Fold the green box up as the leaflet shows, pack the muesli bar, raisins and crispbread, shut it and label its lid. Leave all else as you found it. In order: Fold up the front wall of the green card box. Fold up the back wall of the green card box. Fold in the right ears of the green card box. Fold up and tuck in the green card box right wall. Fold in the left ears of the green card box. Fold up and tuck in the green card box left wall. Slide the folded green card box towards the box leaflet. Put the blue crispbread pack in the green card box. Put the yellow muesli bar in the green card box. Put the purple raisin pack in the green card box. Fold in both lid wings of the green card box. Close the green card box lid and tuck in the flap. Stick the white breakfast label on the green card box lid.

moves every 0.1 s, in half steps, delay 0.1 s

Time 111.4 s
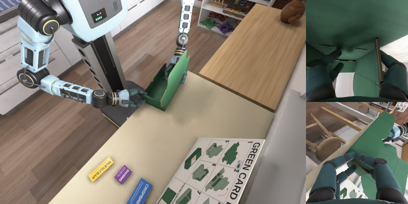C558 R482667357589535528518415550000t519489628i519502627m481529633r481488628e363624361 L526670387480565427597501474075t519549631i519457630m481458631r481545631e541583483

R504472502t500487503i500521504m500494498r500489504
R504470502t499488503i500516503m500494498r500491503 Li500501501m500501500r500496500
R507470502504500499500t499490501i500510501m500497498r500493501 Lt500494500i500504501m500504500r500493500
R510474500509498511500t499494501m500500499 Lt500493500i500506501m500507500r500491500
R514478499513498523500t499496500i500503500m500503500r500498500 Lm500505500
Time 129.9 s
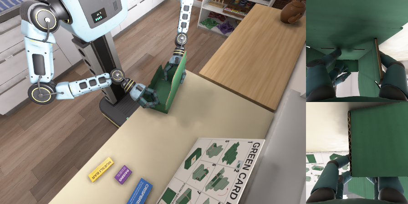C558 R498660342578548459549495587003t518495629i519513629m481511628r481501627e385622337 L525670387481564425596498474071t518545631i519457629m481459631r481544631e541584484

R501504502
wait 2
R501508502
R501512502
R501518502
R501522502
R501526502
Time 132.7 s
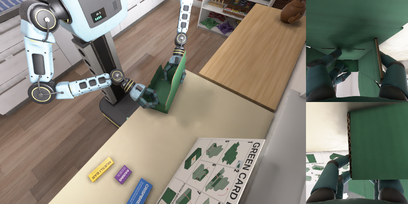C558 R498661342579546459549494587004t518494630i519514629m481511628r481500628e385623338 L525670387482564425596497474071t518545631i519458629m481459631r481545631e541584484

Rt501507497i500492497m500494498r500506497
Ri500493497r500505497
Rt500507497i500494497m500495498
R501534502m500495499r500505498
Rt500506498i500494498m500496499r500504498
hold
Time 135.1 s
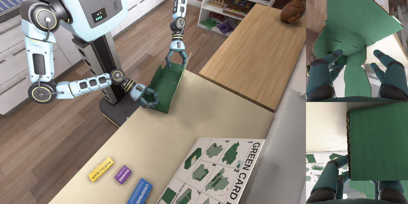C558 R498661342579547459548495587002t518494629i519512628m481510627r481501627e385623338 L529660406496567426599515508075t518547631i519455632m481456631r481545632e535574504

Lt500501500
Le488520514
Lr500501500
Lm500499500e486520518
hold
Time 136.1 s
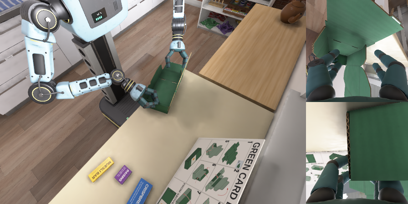C558 R498661342579547459548495587002t518494629i519512628m481510627r481501627e385623338 L529660406496567426599515508079t518548631i519452631m481452631r481548631e530582511

Le484522512
Le484522512
L502500503501496507500t500498500i500502500m500503500r500497500
L503496513502488522500t500493500i500511500m500511500r500489500
L501494517503482533500t500498500i500502500m500502500r500497500
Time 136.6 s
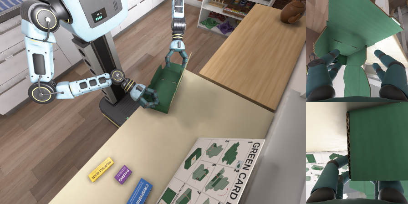C558 R498661342579546459548495587002t518494629i519512628m481510627r481501627e385623338 L529660407494567426597520510074t518545631i519455632m481455631r481545631e527585513

L496494511505480539500t500489499i500516499m500516499r500484499
L491494502504480540500t500499500i500500499m500500499r500500499
L490494497504480540500t500494499i500508499m500508499r500492499
L489494496505480542500t500501500i500497500m500497500r500503500
L489494496507480541500
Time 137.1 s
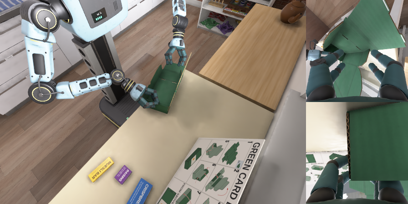C558 R498661342579546459548495587002t518494629i519512628m481510627r481501627e385623338 L527658409485566426584548526059t518538631i519463631m481464631r481536631e527583514

L488496497507480541500t500499500i500499500m500499500r500501500
L488496497504480540500
L488496497504480540500t500497500i500505500m500505500r500495500
L489494496504480540500t500490499i500515498m500515498r500485498
L486494496507480541500t500498500i500503500m500503500r500497500
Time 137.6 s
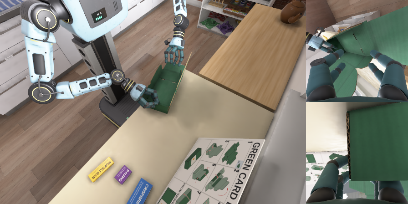C558 R498661342579546459548495587002t518494629i519512628m481510627r481501627e385623338 L524657409477563426559570540053t518535631i519466631m481466631r481534631e526583514

L486496496507480541500t500488499i500516498m500516498r500484498
L483494491504480540500t500498501i500500501m500499501r500501501
L480494485504478540500t500495500i500508499m500508499r500492499
L467492468504478535500t500497501i500501501m500501501r500499501
L447488443504478525500t500493499i500510498m500510498r500490498
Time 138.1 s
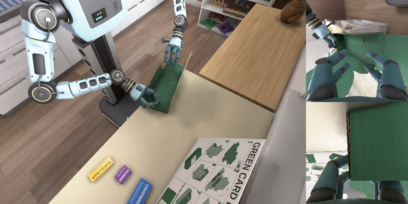C558 R498661342579546459548495587002t518494629i519512628m481510627r481501627e385623338 L519655407470558424528582551035t518527631i519476630m481476630r481524630e527585513

L435486427501480514500t500485496i500522493m500521493r500479493
L432484421499484506500t500496500i500504501m500503501r500497501e519536457
L434484422498486504500t500498501i500500502m500500502r500500502e505560458
L431484419498486501500t500500503i500497504m500497504r500503504e487588457
L427486415500482500500t500493501i500502502m500501502r500499502
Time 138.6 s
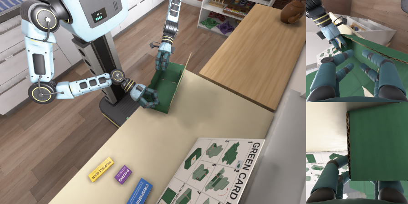C558 R498661342579546459548495587002t518494629i519512628m481510627r481501627e385623338 L503652390476556421517583554019t518519631i519484631m481484630r481516630e529596504

L424492423500480500500t500496501m500503501r500497501
L421504435500478500500t500494500i500505500m500505500r500495500
L416514452500478500500t500494500i500506500m500506500r500495500
L415520460500478500500i500506500m500506500r500495500
L430532469500482500500t500494500i500506500m500505500r500495500
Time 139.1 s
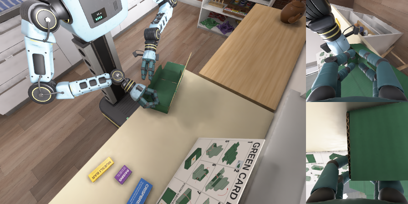C558 R498661342579546459548495587002t518494629i519512628m481510627r481501627e385623338 L484652376488556418508583555002t518510631i519491631m481490631r481511631e515620493

L450542473500486500500t500494500i500505500m500506500r500495500
L477552477r500495500
L496556482t500491496i500514493m500513494r500487494
L512546486t500495497i500509496m500507497r500493497
L520532489t500496498i500506497m500505498r500496498
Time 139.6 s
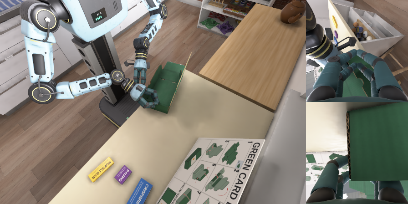C558 R498661342579546459548495587002t518494629i519512628m481510627r481501627e385623338 L478663371493556417505583555000t518505631i519494632m481494631r481506631e505628489

L523516490i500507497m500506498r500495498
L521508491
L521504491i500507497m500506497
L521502491i500506497
Lt500496498m500505497
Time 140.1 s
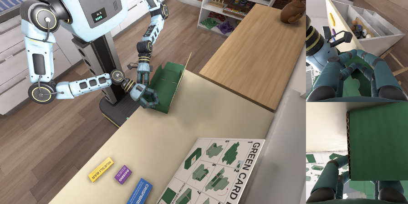C558 R498661342579546459548495587002t518494629i519512628m481510627r481501627e385623338 L482665370493556417505583556000t518506632i519494632m481495631r481507631e508628488

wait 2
Lt500497498r500495497
Li500506497
Rt501525484i500468479m500469480r500528477 Li500505497m500504498
Rt501521487i500473484m500473485r500524482 L505502496r500495498
R499528498t501519489i500476487m500477488r500521485 L508502497t500497499
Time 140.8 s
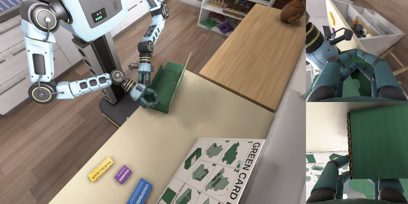C558 R498661342579547459548495587003t518494629i519513628m481511627r481501627e385623338 L483665369493556417505583556000t518506631i519494631m481495631r481507631e508627488

R499530498t501517491i500478489m500479490r500518488 Li500505498
Rt501516492i500480490m500481491r500517489
R499532498t501515493i500481491m500482492r500516490 L505502496r500496498
Ri500482492m500483493r500515491 Lt500498499
Rt501514493i500483492m500484493r500514491 Li500505498m500503498
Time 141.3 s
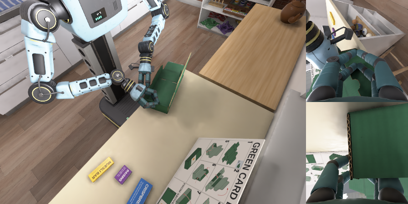C558 R498661342579546459548494587004t518494630i519513629m481511628r481500627e385623338 L484664369493556417505583556000t518506631i519493631m481495631r481507631e508627487

hold
Ri500484493m500485494
Li500504498
Rt501513494r500513492
L504502499
Ri500485493 L496502511
L485506527
Rm500486494 L488508550500506500500
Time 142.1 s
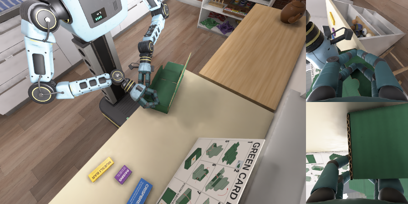C558 R498661342579546459548494587004t518494630i519513629m481511628r481500627e385623338 L483665371493556417505583556000t518506631i519493631m481494630r481507630e508627489

L501510568500512500500
L519514582501518502500
L529514589501524502500
L535514592501526502500r500497498
L536514594500528500500
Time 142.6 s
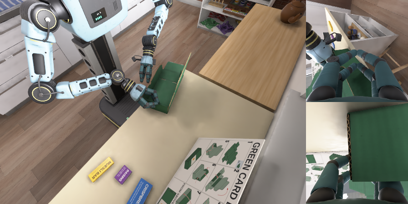C558 R498661342579546459548494587004t518494630i519513629m481511627r481500627e385623338 L484667388483556419512583555000t518506631i519493631m481494630r481507630e514618501

L538514593500526500500
L539514591501524502500t500498499
L541514585501516502500
L544514575500510500500
R499532498 L548514551498504494500
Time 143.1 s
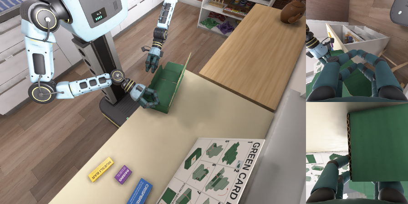C558 R498661342579546459548494587004t518494630i519513629m481511627r481500627e385623338 L493670410469556423521583551000t518506631i519493631m481494630r481507630e528591509

L558514525496502488500
L567512501497502487500i500503498m500503499
L572504481t500499499
L570498465500500497500
L565496454
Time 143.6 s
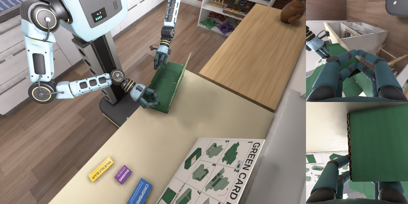C558 R498661342579546459549494587004t518494630i519513629m481511627r481500627e385623338 L505671412472556422528583549000t518507631i519493630m481494630r481507630e531586507

L561496444t500498499
L557496440
L548496434
L534498430
L507500428502504499500
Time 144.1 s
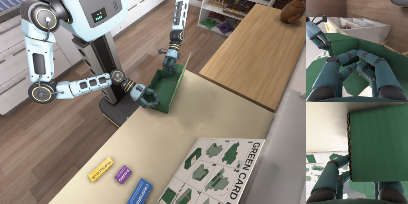C558 R498661342579546459549494587004t518494630i519513629m481511627r481500627e385623338 L518670399472556422527583549000t518507630i519494630m481494630r481507630e539584493

L484500431502510499500i500503499
L464502442502516499500
L454504458502520499500
L455504475502518499500
L462504487500514500500
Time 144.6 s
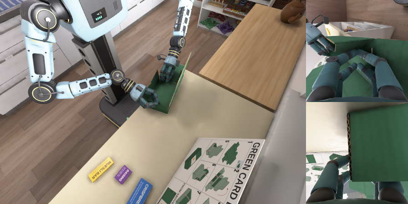C558 R498661342579546459548494587004t518494630i519513629m481511627r481500627e385623338 L511670388465557425533582547000t518507630i519494630m481494630r481507630e541584482

L475504494501508502500
hold
hold
hold
L521502517501490504500t500499499
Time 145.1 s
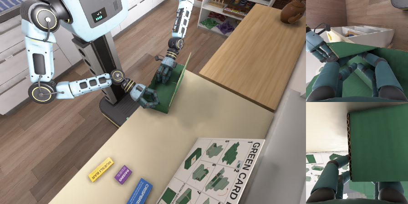C558 R498661342579547459548494587004t518494630i519513629m481511627r481500627e385623338 L507670387461557427535582545000t518507630i519494630m481494630r481507630e542584478

L543502538503482510500i500502499
L562502556504476512500
L568500566504478512500
L569498578502484506500e486476567
L571496584t500502501i500498501m500498501r500501501e482474570
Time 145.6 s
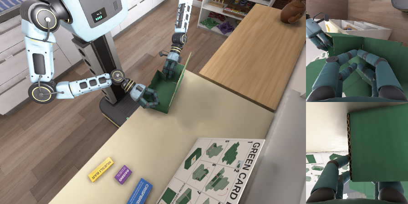C558 R498661342579547459548494587004t518494630i519514629m481511627r481500627e385623338 L519670399468556423522583551000t518507630i519494630m481494630r481507630e540581490

L578496573e482482558
L589496555e485492540
L602498519t500499500m500501500r500499500e496506508
L608500488i500501500m500501500r500498500e505518481
L611500466t500498500r500497500e510526461
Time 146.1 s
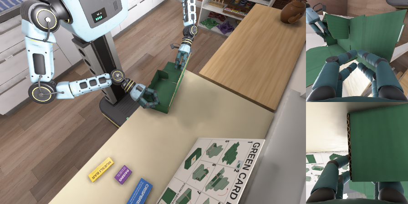C558 R498661342579547459549494587004t518494630i519514629m481511627r481500627e385623338 L540668410469556423522583551000t518508631i519492631m481493631r481508631e538580497

L602500458t500500499i500501499m500502499r500498499e515526448
L569504448t500498498i500505497m500506496r500495497e513522446
L534508440501500502500t500497499m500507497r500495497
L496516437504500505500t500497499i500505498
L471518444505498509500t500499500i500503500m500504499r500497499
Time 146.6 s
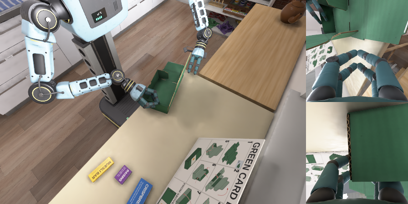C558 R498661342579547459548494587004t518494630i519513629m481511627r481500627e385623338 L552669399467556424521583552000t518507630i519494630m481494630r481507630e541585485

L450514473503498508500
L438506503
L430500515i500503499
L425498508
L423498500
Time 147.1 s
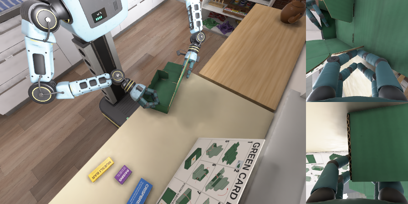C558 R498661342579547459548494587004t518494630i519513629m481511627r481500627e385623338 L540671397466556424518583553000t518508630i519494630m481494631r481507631e540585486

L424498494
L426498484t500498499
L432500472501500502500
L450500453501496502500
L468502436501490502500
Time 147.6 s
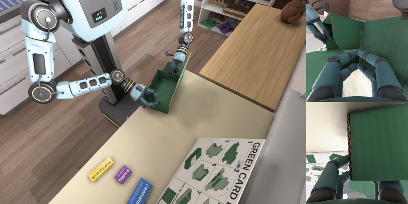C558 R498661342579547459549494587004t518494630i519513629m481511627r481500627e385623338 L524670394467556424517583554000t518508630i519495630m481495631r481507631e539585490

L491502431500484500500m500503499
L508504435500480500500
L520504448502482499500
L523500464502486499500t500497499i500504498m500504498r500495498
L513486487i500503498r500496498
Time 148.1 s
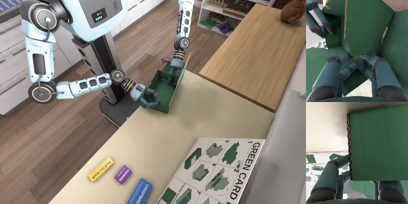C558 R498661342579547459548494587004t518494630i519514629m481511627r481500627e385623338 L524670381477557421510582556000t518508630i519495630m481495631r481508631e540590482

L501466507500496500500i500504498r500495498
L495444517t500497499m500505498r500494498
L494428518501500502500
L496424514507502499500t500498500i500503499m500503499r500496499
L496432511515504496500t500501500i500499500m500499499r500500499
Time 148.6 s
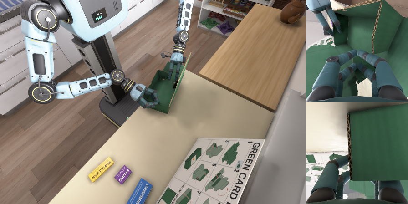C558 R498661342579547459549494587004t518494630i519513629m481511627r481500627e385623338 L523657384478557421510582557000t518507630i519494630m481495631r481507631e541579486

L499458508t500503501i500496501m500496500r500502500
L501482504509502498500m500496500r500503500
L503498500
hold
Li500499500
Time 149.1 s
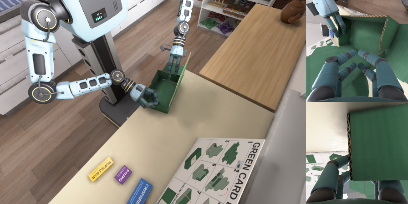C558 R498661342579547459548494587004t518494630i519514629m481511627r481500627e385623338 L522652385478562425512578561003t518510631i519491631m481490631r481510631e543568484

Le500498500
Le500500500
Le500500500
Le501500502
L500500497504500499500t500504500i500496500m500496500r500504500e501486492
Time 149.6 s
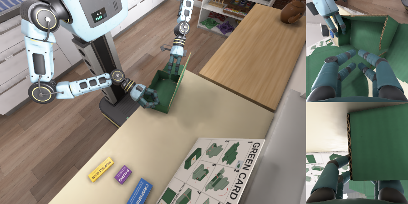C558 R498661342579547459548494587004t518494630i519514629m481511627r481500627e385623338 L522652385478562425512578561003t518510631i519490631m481490631r481510631e543568484

L498500501516502495500e503450462
L498498504528506488500t500507500i500493500m500492500r500507500e499422437
L499498506537508486500m500494500e500490497
L497500510543510484500t500507500i500492500m500492500r500507500e501516507
L485502520553514486500t500505500e502522506
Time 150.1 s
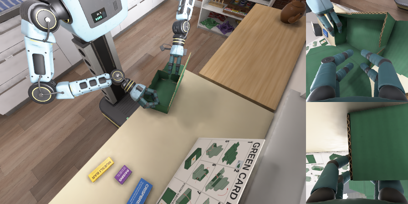C558 R498661342579547459548494587004t518494630i519514629m481511627r481500627e385623338 L524652385486575436519566573019t518518631i519483631m481482631r481518631e543562479

L475498523552518492500t500507500i500492500m500493500r500507500e502510483
L487498510543512487500m500494500r500506500e503498462
L495498504540510486500t500507500i500493500m500493500r500508500e502494455
L497498505539508485500t500506500i500494500m500494500
L498500507540508486500t500507500i500493500m500493500r500507500
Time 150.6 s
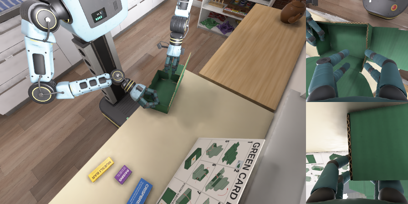C558 R498661342579547459548494587004t518494630i519514629m481511627r481500627e385623338 L520651390489594468532534588038t518528631i519473631m481473631r481527631e543563472

L497500505539508485500t500506500i500494500m500494500r500506500
L497500505536506487500t500504500
L498500501524504491500
hold
hold
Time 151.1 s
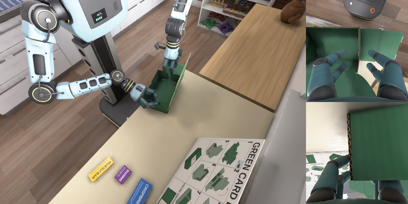C558 R498661342579547460548494587004t518494630i519514629m481511627r481500627e385623338 L519651392496599490538511592049t518533631i519468631m481468631r481533631e542559461

hold
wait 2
L505504496
L508504497
hold
hold
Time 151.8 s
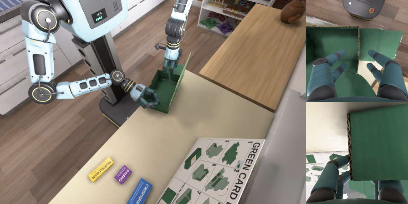C558 R498661342579547459548494587004t518494630i519514629m481511627r481500627e385623338 L520651392496599490538511592049t518533631i519468631m481467631r481533631e542560460

hold
R499524498t501515492i500481490m500482492r500516489 L503502513487500506500t500499500i500502500m500502500r500498500
R499516498t501519489i500475486m500476487r500522484 L504500530472500510500t500494499i500508499m500508499r500492499
R500508500t501520489i500474486m500475487 L503498543462498513500t500495500i500504500m500504500r500495500e505534629
R500502500i500474485r500522484 L504496548460498514500t500493498i500510498m500510498r500490498e493550643
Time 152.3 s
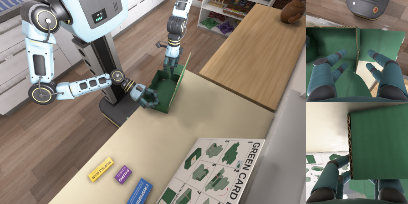C558 R498661342578548460548495587003t518494629i519513629m481511627r481501627e385623338 L520651396492597477537525590041t518529631i519472631m481472631r481528631e543562473

R500500500 L502496547458498515500t500497500i500502500m500503500r500497500
L502496547458500515500t500494499i500509498m500509498r500491498
R496502501501502502500 L499498547458500515500t500497501i500501501m500501501r500499501e452538627
R490502503501506502500 L499500547460498514500t500496499i500507499m500506499r500494499e446538612
R485502507501510502500 L500502548460498514500t500490497i500517495m500516495r500484495
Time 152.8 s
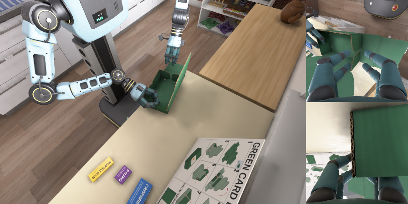C558 R498661342577549459549495587003t518495629i519514629m481511628r481501627e385623338 L521650406481583447531556577028t518523630i519478630m481478630r481522630e535572504

R481502512500514500500 L500504548460498514500t500496501i500503501m500503501r500497501
R478502515500516500500 L499506547458500515500m500500502r500500502
R475502517500520500500 L500508546460498514500t500502501i500498502m500498502r500502502
R474502518501520502500 L502512544459498512500t500492497i500513496m500512496r500487496
R475502517501520502500 L502512542460498511500t500496499i500505499m500504499r500495499
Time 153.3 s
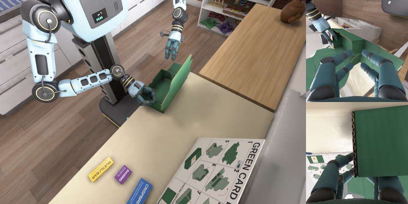C558 R493661345571549450560495580003t518495629i519514629m481511628r481501627e384626343 L521651416473560425523580556015t518517630i519486630m481486630r481514630e524575519

R482502512 L504508528472498507500t500490497i500514494m500514494r500486494
R489502506500508500500 L504500512484498502500t500502501i500498501m500499501r500502501
Lt500496499i500507498m500508498r500493498
Ri500472484m500475486 Lt500505503i500490504m500492504r500509504
Lm500492503
